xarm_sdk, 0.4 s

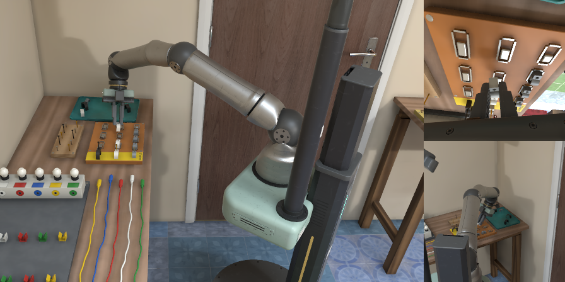R 662 49 62, -30 41 -86, -66 -74 -11, 13. Base. Camera -283 1067 866, 40 -75 -53, -85 -52 8
arm.set_servo_cartesian([662.4, 49.0, 61.7, -172.4, 29.7, -38.2])
arm.set_gripper_position(97)
base.move(0.0, 0.0, 0.0)

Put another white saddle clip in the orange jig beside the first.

arm.set_servo_cartesian([648.9, 56.0, 50.6, -179.8, 35.6, -52.9])
arm.set_gripper_position(52)
base.move(-0.2, -0.1, 0.0)
